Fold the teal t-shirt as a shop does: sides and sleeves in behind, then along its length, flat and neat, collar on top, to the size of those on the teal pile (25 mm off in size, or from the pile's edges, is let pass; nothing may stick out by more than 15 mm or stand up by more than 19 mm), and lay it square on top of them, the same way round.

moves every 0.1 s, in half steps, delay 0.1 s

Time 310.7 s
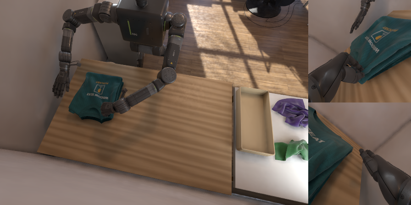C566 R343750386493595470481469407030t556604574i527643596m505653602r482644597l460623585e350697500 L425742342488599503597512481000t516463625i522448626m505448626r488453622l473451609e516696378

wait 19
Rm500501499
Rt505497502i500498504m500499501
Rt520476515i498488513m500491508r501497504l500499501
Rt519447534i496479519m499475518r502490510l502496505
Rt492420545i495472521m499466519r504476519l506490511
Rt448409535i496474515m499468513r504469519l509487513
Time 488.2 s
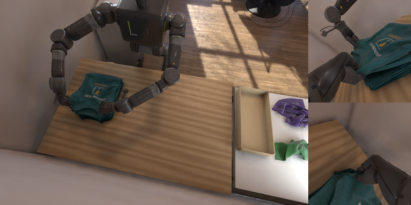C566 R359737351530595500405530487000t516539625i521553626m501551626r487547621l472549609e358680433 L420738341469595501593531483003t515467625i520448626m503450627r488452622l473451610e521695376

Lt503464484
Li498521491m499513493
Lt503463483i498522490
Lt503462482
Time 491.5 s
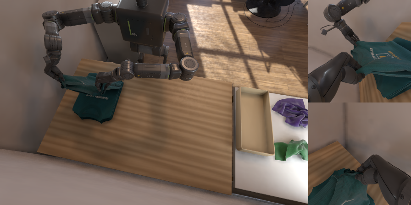C566 R363694373525593472404520480000t516540625i521553626m501551626r487547621l472549609e345668460 L425696363464590475592530475002t516466625i521448626m501450627r488452622l473451610e541668372

R514456556491500500500 L513458554490500503500
R513460559490500503500 L514462556490500503500e507462505
R513464559490500503500 L514466556490500503500
R514470556492500502500 L513470554492500502500
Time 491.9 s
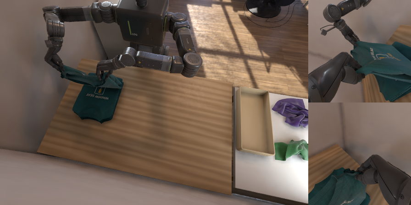C566 R366685385523591465404517479000t516540625i521553626m501551626r487547621l472549609e344666471 L427688374462587468591530472002t516466625i521448626m501450627r488452622l473451610e544661373

R513474554491500500500 L514476552491500500500
R512476553492500502500 L514478552491500500500
R512478553494498501500 L511480551492500502500
R512482548494498501500 L512482548492500502500
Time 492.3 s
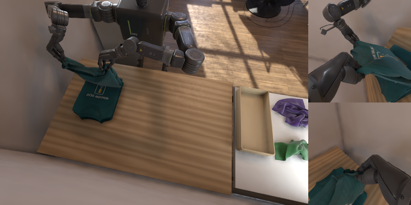C566 R368679397522589459403513478000t516540625i521553626m501551626r487547621l472549609e343666484 L430682386461584461591528470002t516466625i521448626m501450627r488452622l473451610e544656374

R511484546494500501500 L511484546492500502500
R512486544494500501500 L511488542494500501500
R510488540494500501500 L512490539496500500500
R510490536494500501500 L510492536496500500500
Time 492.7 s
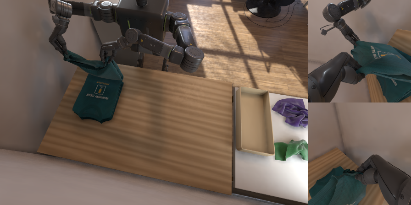C566 R370677406521587455403512477000t516540625i521553626m501551626r487547621l472549609e344666491 L431679395460581457591528469002t516466625i521448626m501450627r488452622l473451610e543654374

R509492529 L507494530496502500500
R505494518 L506496515
R503496505500500500500 L504496503498500501500
hold
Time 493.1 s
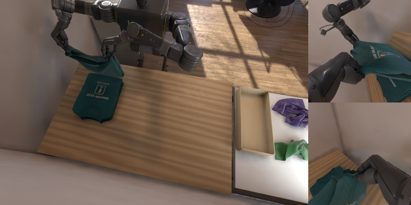C566 R371675412521585452403510477000t516540625i521553626m501551626r487547621l472549609e345667498 L432678401460580455591527467002t516466625i521448626m501450627r488452622l473451610e541652374

hold
hold
hold
R502498499
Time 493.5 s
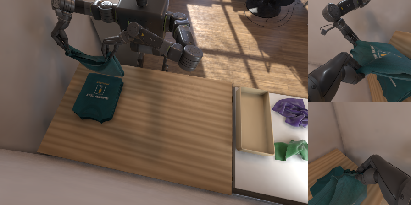C566 R371675412521585452403510477000t516540625i521553626m501551626r487547621l472549609e345667498 L432678401460579455591527467002t516466625i521448626m501450627r488452622l473451610e541652374

R501500497
hold
hold
hold
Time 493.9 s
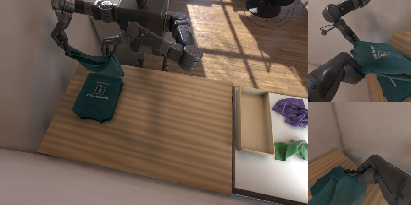C566 R371676412521585452403511477000t516540625i521553626m501551626r487547621l472549609e345667498 L432678401460579455591527467002t516466625i521448626m501450627r488452622l473451610e541652374

hold
hold
hold
hold
